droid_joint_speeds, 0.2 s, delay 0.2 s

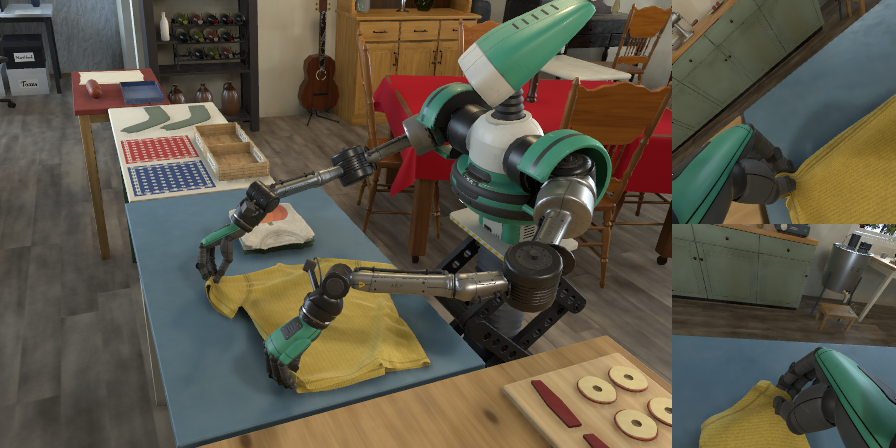R joints 64 22 -52 66 32 -57 68, 715 -115 849, 15 39 -91, 92 -39 -1, 0, tips 17 44 122, 21 59 125, 4 57 125, -13 52 122, -28 55 109. L joints 77 42 -77 74 60 -58 36, 652 235 837, -10 -3 -99, -99 1 10, 0, tips 14 -39 126, 24 -49 125, 4 -51 127, -13 -47 122, -28 -49 110. Torso joints 234. Base. Camera 921 1044 1596, -36 -82 -46, -92 38 4

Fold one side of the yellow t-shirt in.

[0.03, -0.09, -0.01, -0.20, -0.02, 0.09, -0.05, 1.00, 0.000, 0.000, 0.000, 0.000, 0.000, 0.000, 0.000, 0.000, 0.000, 0.000, 0.000, 0.000, 0.000, 0.000, 0.000, -0.01, -0.04, 0.00, -0.06, -0.03, 0.03, -0.02, 1.00, 0.000, 0.000, 0.000, 0.000, 0.000, 0.000, 0.000, 0.000, 0.000, 0.000, 0.000, 0.000, 0.000, 0.000, 0.000, 0.000, 0.000, 0.000, 0.00]
